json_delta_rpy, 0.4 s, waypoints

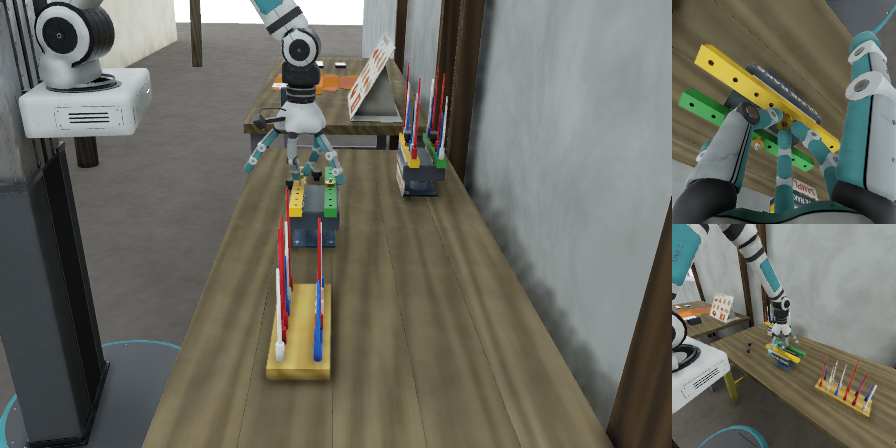R 489 -120 153, -3 -1 -100, 42 91 -2, 16, tips 0 -17 146, 100 -32 139, 10 13 147, -8 13 146, -98 -32 140. Base. Camera 361 -1269 561, 16 89 -42, 98 -17 2

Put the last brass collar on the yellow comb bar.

{"arm": {"position": {"x": -0.1, "y": 0.4, "z": -6.1}, "grip": 0.01, "thumb": {"thumb_x": 0.0, "thumb_y": 4.7, "thumb_z": -2.6}, "index": {"index_x": -3.0, "index_y": 1.0, "index_z": 1.0}, "middle": {"middle_x": -1.6, "middle_y": -4.7, "middle_z": -2.1}, "ring": {"ring_x": 1.4, "ring_y": -1.6, "ring_z": -1.0}, "little": {"little_x": 0.1, "little_y": 0.1, "little_z": 0.1}}}
